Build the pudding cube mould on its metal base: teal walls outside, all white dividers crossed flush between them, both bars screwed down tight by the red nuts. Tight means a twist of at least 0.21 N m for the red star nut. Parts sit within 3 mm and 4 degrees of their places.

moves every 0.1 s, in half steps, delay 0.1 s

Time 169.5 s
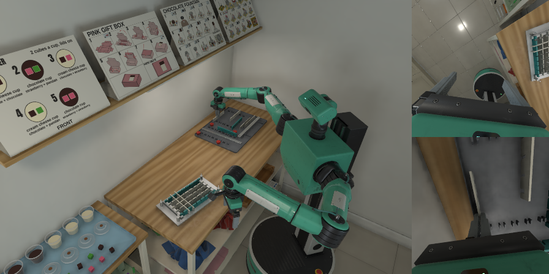C536 R530825768501600501583500444003e607748720 L535754463500600500475500597110e614713416

R502468497
R501442496500498500500
R499424476500494500500e522510502
R491422450500490500500
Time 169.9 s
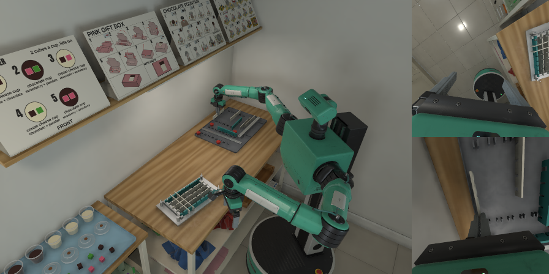C536 R530816767501600501584500445003e609748720 L535754463501600500475500597110e614713416

R485440422500486500500
R482462401498484499500
R482480394498482499500
R482490388498480499500e503506500
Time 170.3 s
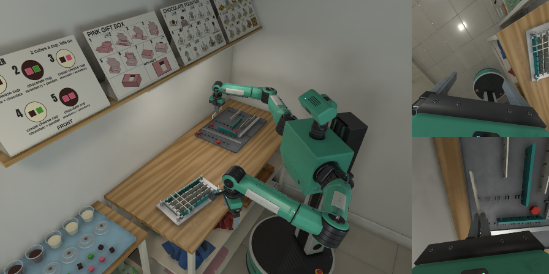C536 R526805749500600501589501455003e615750721 L535754463500600500475500597110e614713416

R482496388497480500500e496508499
R480498387497480500500
R482500391498482499500
R480500390498482499500
